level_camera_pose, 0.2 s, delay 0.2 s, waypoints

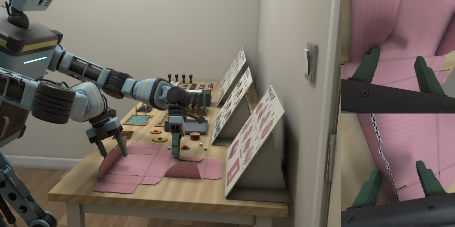R -186 488 1361, 38 92 -6, 91 -38 -14, 56. L 18 496 1413, -7 86 -50, -12 -51 -85, 56. Base. Camera 533, 0 24 97, 100 0 0
R454622590538592494591462486056 L505624603493586450488449415056 B500500500

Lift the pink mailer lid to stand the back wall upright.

R453624590539592494591461487056 L510620611496593463487463408056
